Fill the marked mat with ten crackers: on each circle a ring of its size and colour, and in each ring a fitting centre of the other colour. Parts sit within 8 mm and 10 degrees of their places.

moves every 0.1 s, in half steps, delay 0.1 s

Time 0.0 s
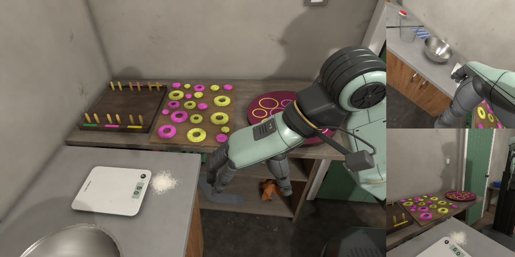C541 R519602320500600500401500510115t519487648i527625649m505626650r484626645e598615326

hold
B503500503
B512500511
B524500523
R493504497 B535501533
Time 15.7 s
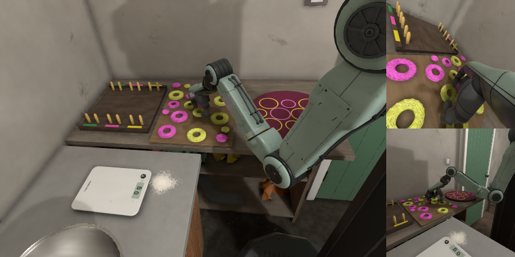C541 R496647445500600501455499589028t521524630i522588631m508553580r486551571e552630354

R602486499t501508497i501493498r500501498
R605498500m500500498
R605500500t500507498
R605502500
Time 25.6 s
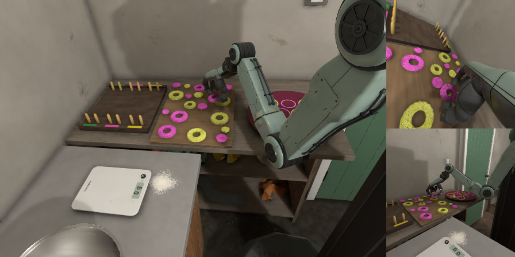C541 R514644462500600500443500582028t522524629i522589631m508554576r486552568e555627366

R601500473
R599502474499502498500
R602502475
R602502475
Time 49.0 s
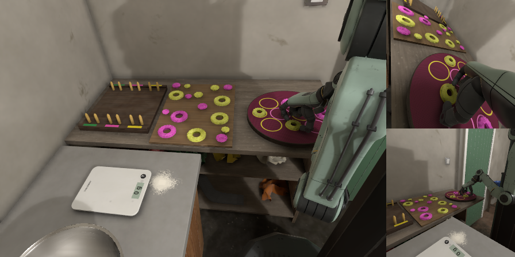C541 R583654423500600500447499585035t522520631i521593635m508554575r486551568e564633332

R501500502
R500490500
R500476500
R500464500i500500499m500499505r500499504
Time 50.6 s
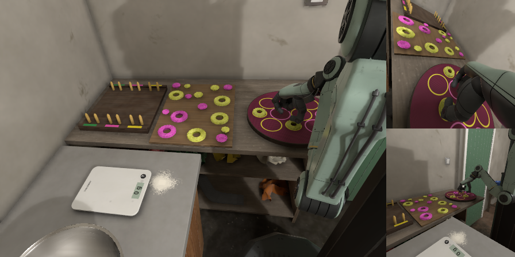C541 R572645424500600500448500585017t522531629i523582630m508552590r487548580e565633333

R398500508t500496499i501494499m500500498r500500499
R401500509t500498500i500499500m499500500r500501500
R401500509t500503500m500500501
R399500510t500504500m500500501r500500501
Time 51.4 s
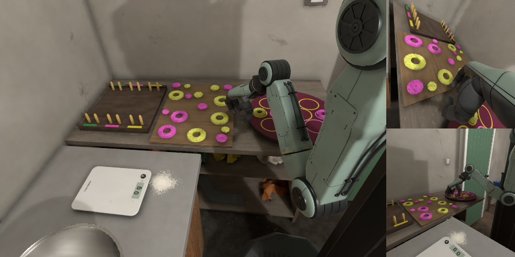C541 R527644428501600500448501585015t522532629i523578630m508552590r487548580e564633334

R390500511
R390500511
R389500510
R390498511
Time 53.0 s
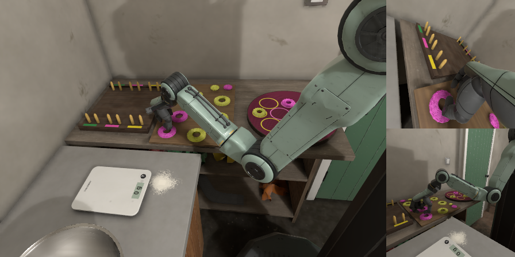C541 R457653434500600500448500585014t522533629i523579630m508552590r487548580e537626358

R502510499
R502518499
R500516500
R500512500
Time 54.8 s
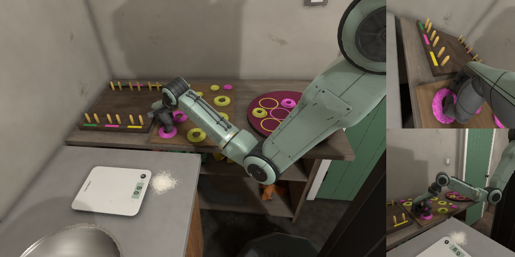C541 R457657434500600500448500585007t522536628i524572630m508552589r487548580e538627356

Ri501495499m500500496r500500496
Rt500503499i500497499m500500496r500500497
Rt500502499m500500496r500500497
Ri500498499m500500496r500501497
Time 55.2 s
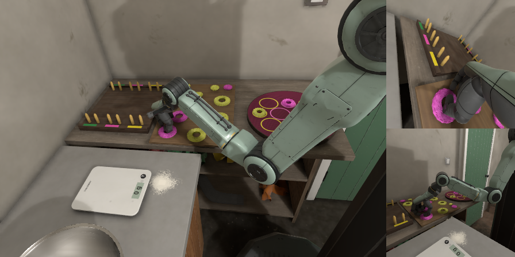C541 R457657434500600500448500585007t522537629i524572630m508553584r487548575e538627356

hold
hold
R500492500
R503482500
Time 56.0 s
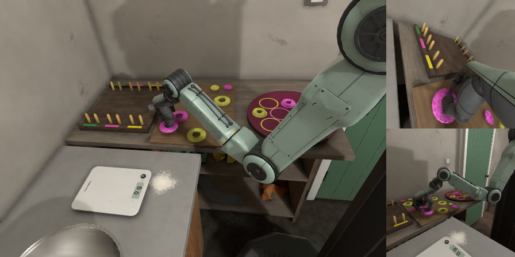C541 R461649434500600501449499586007t522537628i524572630m508552580r487549572e538626357

R597474495498508501500t500504499i501496499m500501498r500501498
R603488493500508500500i501495498m500501497r500501497
R603498493499508498500t500505498r500501497
R604502495499508498500i501495497m500501498
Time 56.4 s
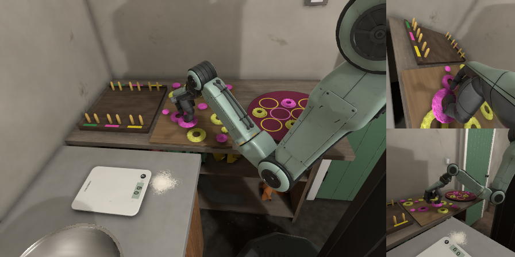C541 R482644433499600500454499589007t522537629i524572631m508553578r486551570e547630352

R604502495499508498500t500506497m500501498
R606500494500508497500t500507497i501494497r500501499
R606500494500508497500
R603502493499508498500
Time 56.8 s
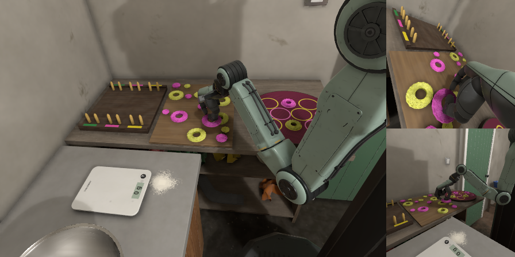C541 R505644432499600501459499591008t522537629i524572630m508554576r486552568e558632344

R603502493499508498500
R604502495499508498500
R604500495499508498500
R604500495500508497500
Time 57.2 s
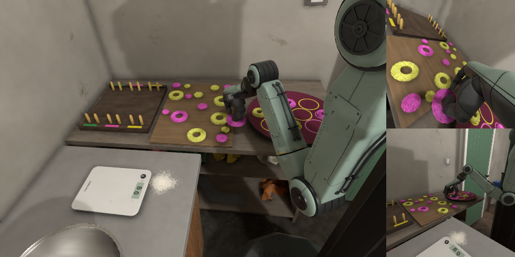C541 R528644430499600500465500594008t522537629i524572630m508554576r486552568e564633335

R604502495500508497500
R604502495499508498500
R604500495499508498500
R603500493499508496500
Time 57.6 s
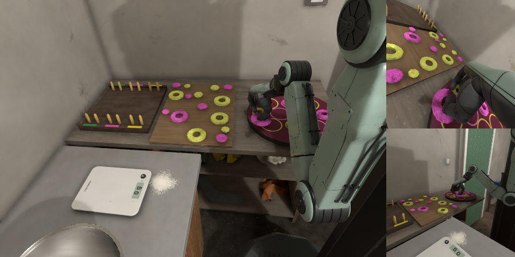C541 R551644429499600500470499595008t522537629i524572630m508554576r486552568e564633329

R603502493499510496500
R604500495499510498500
R607500496499508498500
R605502497499508498500
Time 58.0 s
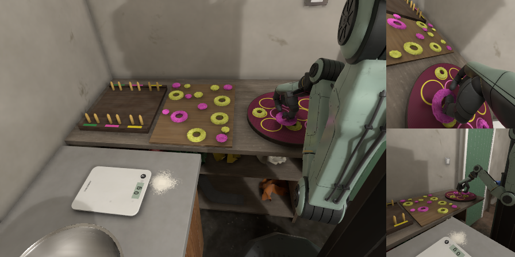C541 R574644427499600500477499597008t522537629i524572630m508554576r486552568e563633330

R603508496499508498500
R599512494500508497500
R577522495499506498500
R552530498499506498500
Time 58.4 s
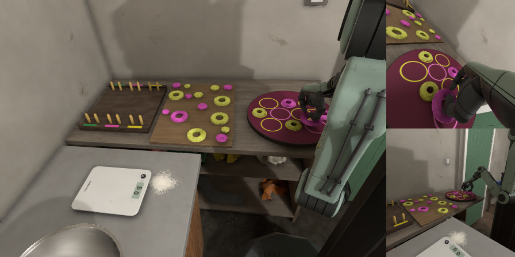C541 R596646426499600501482499598008t522537629i524572630m508554576r486552568e566633335

R527530500
R507528500
R500522500t500506498i501494498
R500516500t500504499i501496499
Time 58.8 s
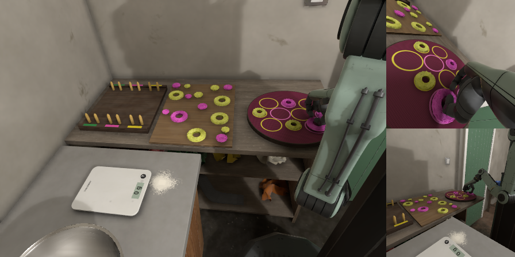C541 R601653426499600500484500599008t522537629i524572630m508554576r486552568e566633335

R500508500i500497499m500499502r500499502
R500504500t500504498m500499503r500498503
Rm500499503
Rm500499502r500499502
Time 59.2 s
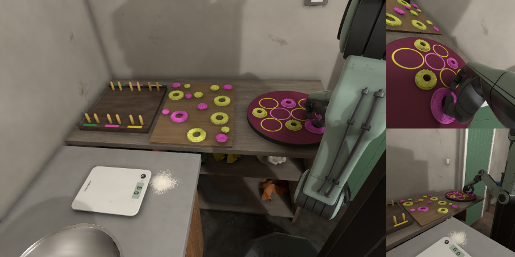C541 R601654426500600500484500599007t522537629i524572631m508553578r486551570e565633334

Rt500505498i501496498m500500501
Ri501495498m500500499r500501499
Rt500504498i501496498
Rt500501499i500499499m500500499r500500499
Rt500499500i500501500m500500501r500499501
R500502500
Rt500498500i500501500
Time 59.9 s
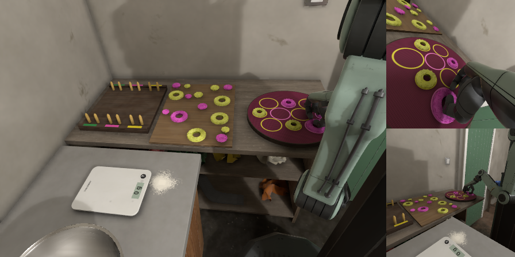C541 R601654426500600500484500599007t522536629i524572631m508553579r486550570e565633334

Ri500502500
Rt500497500i499504500
Rt500497500i499506500m500499503r500499503
Rt500499500m500499506r500499506
Rm500500507r500499506
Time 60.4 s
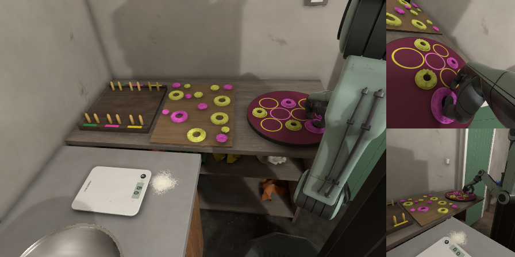C541 R601654426500600500484500599013t522533629i523577631m508553580r486550571e565633334

R500498500m500500506r500500505
R500488500m500500504r500500503
R497476500
R484466502r500500501
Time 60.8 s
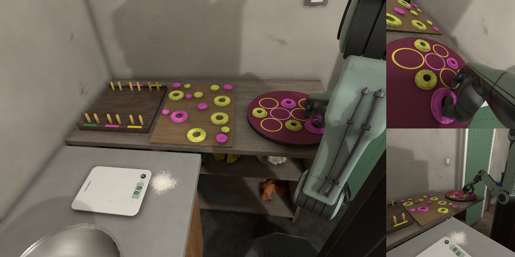C541 R601653426500600500484500599014t522533629i523579631m508552588r487549578e565633334

R464462501m500500501
R434466500
R410478500
R398488501
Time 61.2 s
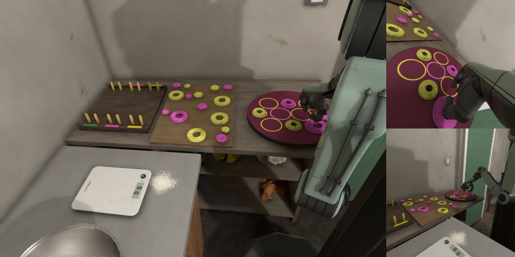C541 R593646426500600500484500599014t522533629i523579631m508552589r486549579e565633334

R398496501
R402500500
R407500500
R407500500
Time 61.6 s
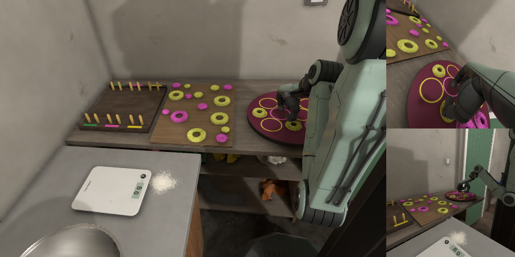C541 R571644426501600500484500599014t522533629i523579631m508552589r486549579e563633327

R405500501
R408500501
R408500501
R406500502
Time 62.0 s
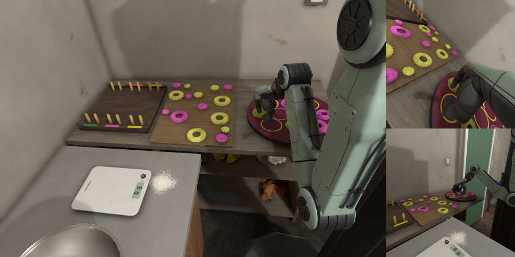C541 R550644426501600500484500599014t522533629i523579631m508552589r486549579e565633325

R404500502
R402502500
R401500501
R400500500
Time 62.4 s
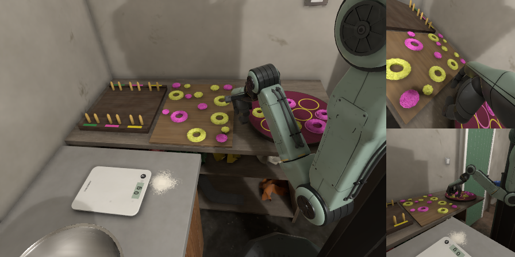C541 R528644427501600500484500599014t522533629i523579631m508552589r486549579e565633330

R398500501
R398504501
R398512501
R410520500
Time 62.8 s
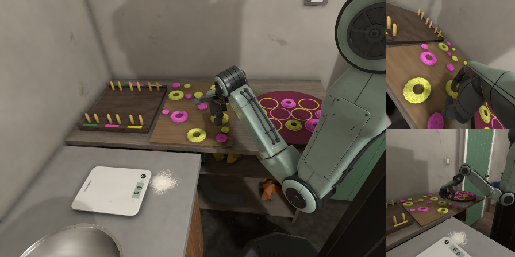C541 R506645427501600500484500599014t522533629i523579631m508552589r486549579e559633340

R434530500
R458534500
R481526501
R496518501
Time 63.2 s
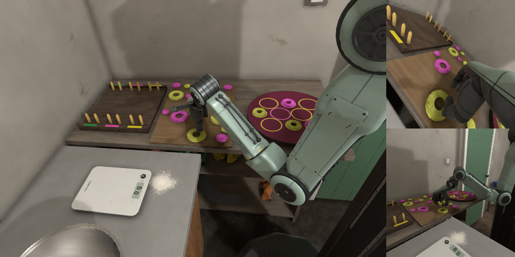C541 R490651427501600500484500599014t522533629i523579631m508552589r486549579e554632344

hold
hold
hold
R498508501
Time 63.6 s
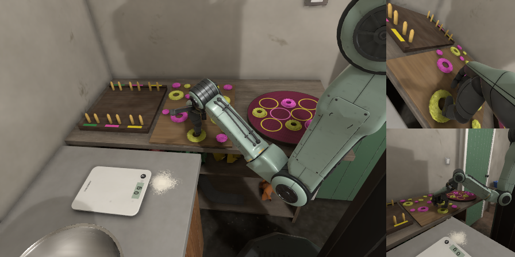C541 R489653427500600500484500599014t522533629i523579631m508552589r486549579e554632343

R498516501
R500516500
R500512500
R500508500
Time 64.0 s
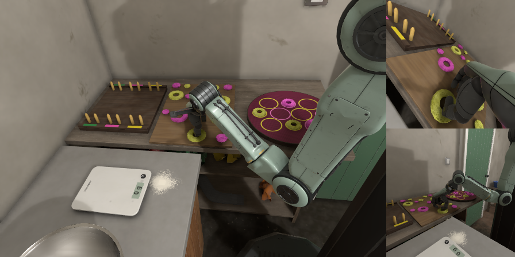C541 R489656427500600500484500599014t522533629i523579631m508552589r486549579e555632342

R500506500
hold
hold
hold
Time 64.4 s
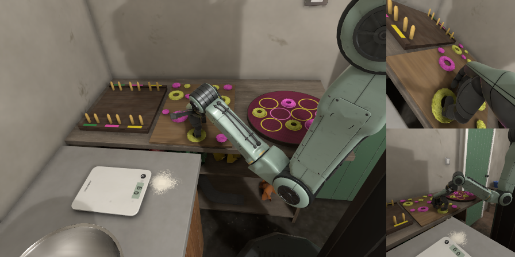C541 R489657427500600500484500599014t522533629i523579631m508552589r486549579e555632342

Rt500504500i500496500
Rt500505500i501495500
Ri501495500
Ri501495500
Rt500501500i500495500
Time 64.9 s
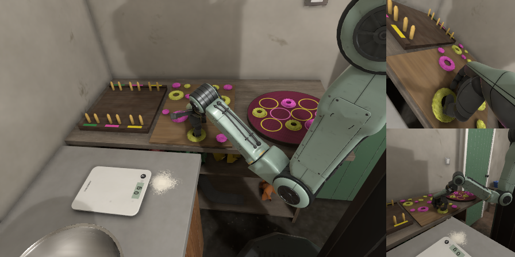C541 R489657427500600500484500599007t522538629i524574631m508552589r486549579e555632342

Rt500501500i500495500
Rt500499499i500499499
Rt501502498i501497498m500500498r500500498
Rt501504497i501496497m500500496r500500496
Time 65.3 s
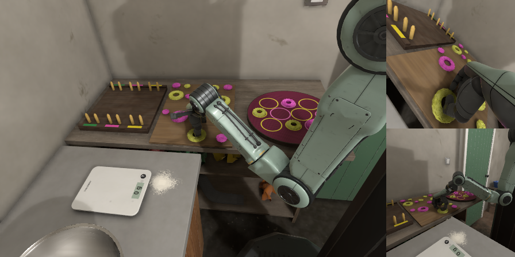C541 R489657427500600500484500599006t522537629i524572631m508552589r486549579e555632342

hold
Rt500506498i501494498m500500496r500500497
Rm500500496r500500497
Rm500500496r500500497
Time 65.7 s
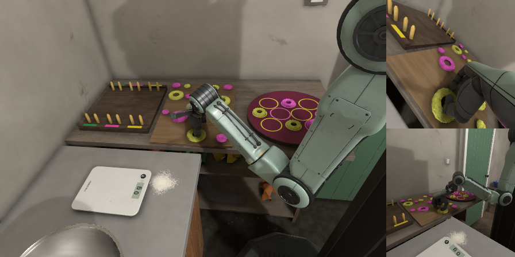C541 R489657427500600500484500599006t523537628i524572631m508552584r487549575e555632342

Ri501494497m500500496r500501497
Rm500500496r500501497
R500494500
R502486499m500501497r500501497
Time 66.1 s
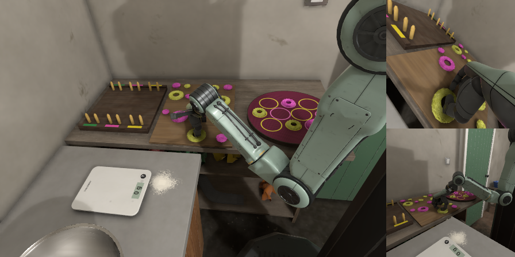C541 R489657427500600500484500599006t523537629i524572631m508552579r486550571e555632342

R504474499
R513460501500502500500
R537454503499506498500m500501498r500501498
R565456506499510498500
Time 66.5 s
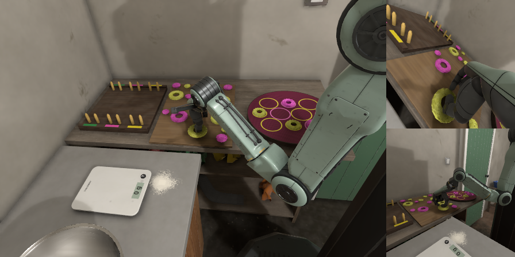C541 R491650427500600500485500599006t523537629i524571631m508553577r486551569e554632343

R588468507500512500500
R599484509500512500500
R603494508499510498500
R602498506499510498500
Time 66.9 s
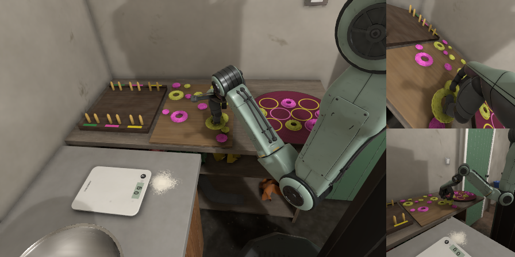C541 R511644429499600500494500600007t523537629i524571631m508554575r486552567e559633340

R601500507500512497500
R602500509500512497500
R603502508502512499500
R603502508502512499500
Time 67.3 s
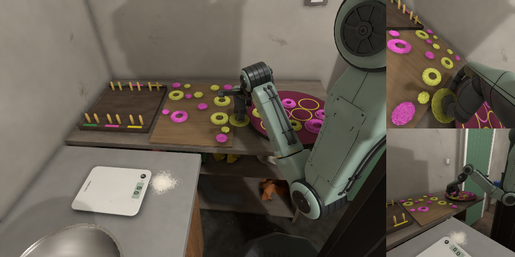C541 R534644430499600500502500600007t523537629i524571631m508554575r486552567e564633334

R603504508499512498500
R601508507499512498500
R588518507500510497500
R565526506500508497500
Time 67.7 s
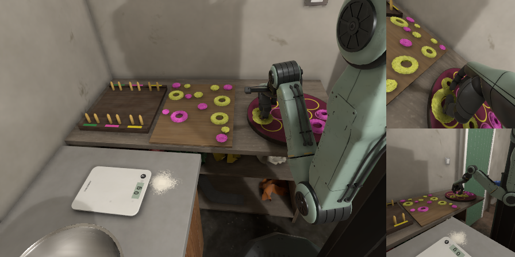C541 R556645432499600500511500599007t523537629i524571631m508554575r486552567e565633329

R537530503500506497500
R513530501
R503526500
R500518500
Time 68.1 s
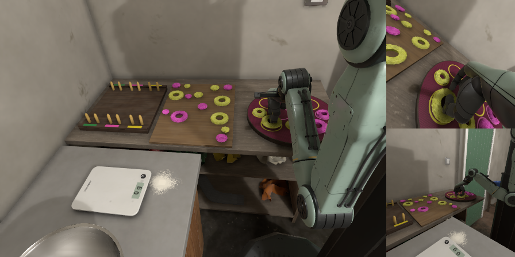C541 R564652432500600500514500599007t523537629i524571631m508554575r486552567e564633326

R500512500
R500508500
hold
hold
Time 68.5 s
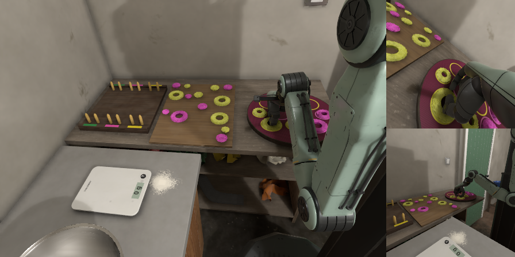C541 R564654433500600500514500599007t523537629i524572631m508554575r486552567e564633324

Rt500505498i501495497
Rt500502499i500498499
Rt500499500i500501500
hold
R500502500t500498500i500502500
Rt500497500i499505500m500499504r500499504
Rt500496500i499507500m500498508r500499506
Rt500498500m500498509r500499507
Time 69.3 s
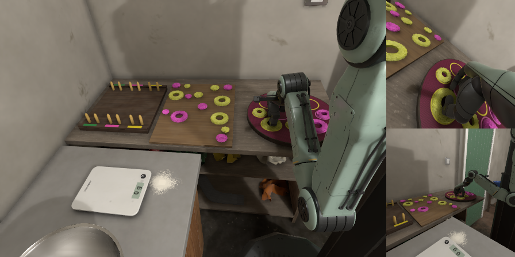C541 R564654433500600500514500599011t523534629i524575631m508553577r486551569e564633324

Rm500499508r500499507
Rt500501500m500501506r500499506
R500498500m500501504r500498505
R500488500
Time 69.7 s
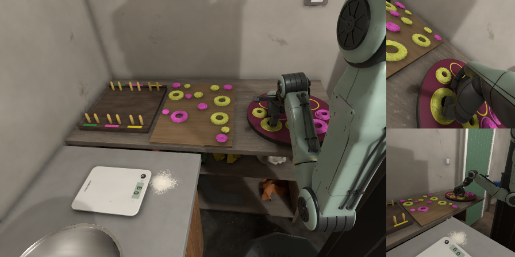C541 R564654433500600500514500599014t523533629i523579631m508552588r487549578e564633324

R496476501m500500501
R482464505m500500501
R464460511
R434468517
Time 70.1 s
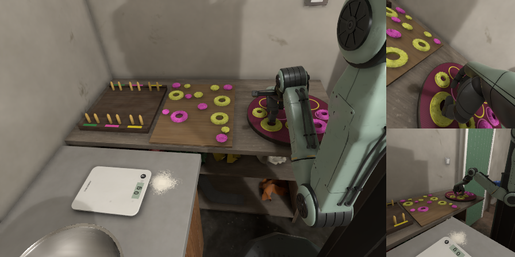C541 R561648433500600500514500599014t523533629i523580631m508552589r487548580e565633327

R408478526
R396488529
R396496529
R398500528
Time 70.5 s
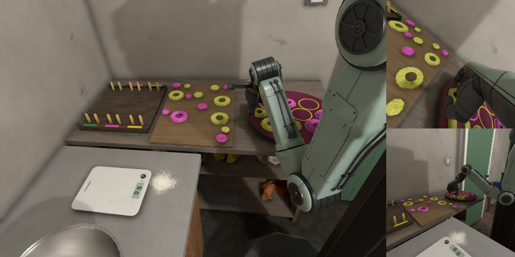C541 R541644439501600500514500599014t523533629i523580631m508553589r487548580e563633338

R398500528
R398500528
R398500528
R398500528
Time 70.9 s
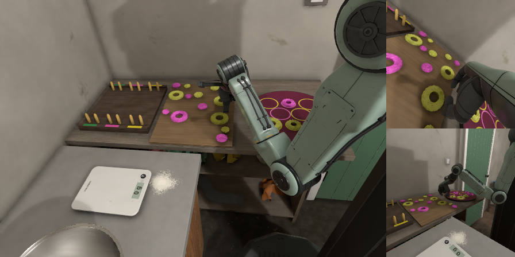C541 R518644445501600500515500599014t523533629i523580631m508553589r487548580e555631349

R398498528
R398498528
R398502528
R398508528
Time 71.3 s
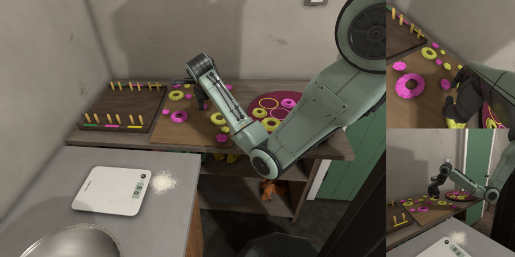C541 R495644452501600500514500599014t523533629i523580631m508553589r487548580e543627360

R404516526
R425526521
R449534514
R473532507
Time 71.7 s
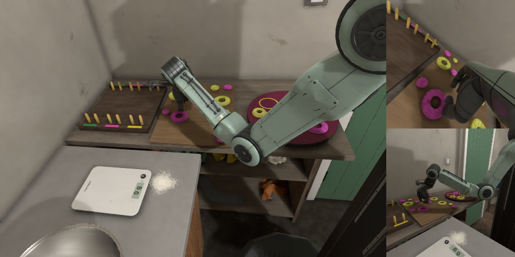C541 R475649457501600499514500599014t523533629i523580631m508553589r487548580e531621368

R492522503
R500512500
hold
hold
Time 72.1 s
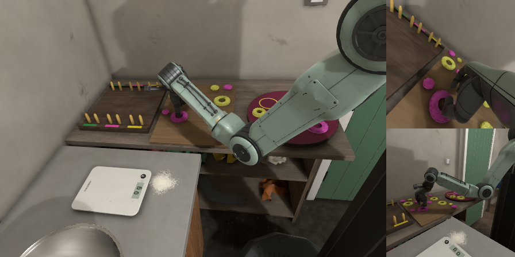C541 R473653458501600500514500599014t523533629i523580631m508553589r487548580e530620368

hold
R502508499501500502500
R502516499
R500518500
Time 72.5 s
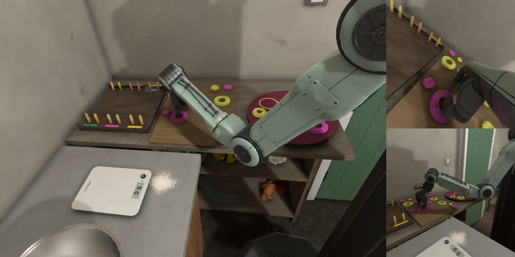C541 R473654458500600500514500599014t523533629i523580631m508553589r487548580e531621368

R500512500
R500508500
R500506500
hold
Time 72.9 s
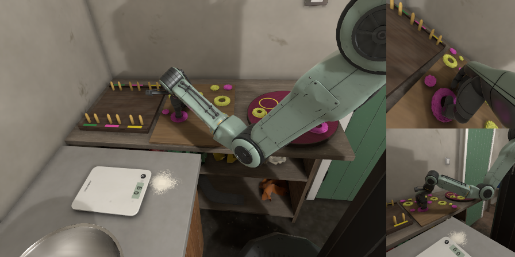C541 R473657458500600500514500599014t523533629i523580631m508553589r487548580e531621367

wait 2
Rt499503500i500496499
Rt500505500i501494499
hold
Ri500495500
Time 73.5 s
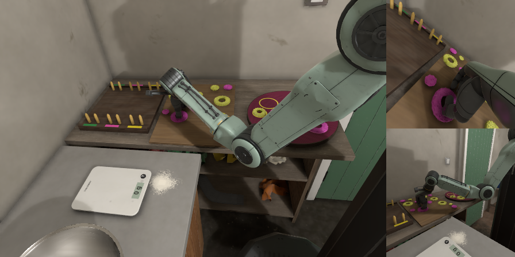C541 R473657458500600500514500599010t522536629i524576630m508553589r487548580e531621367

Ri500496500
Rt500497500i500499500
Rt500500499i500498499m500500498r500501499
Rt500503498i500497498m500499496r500500496
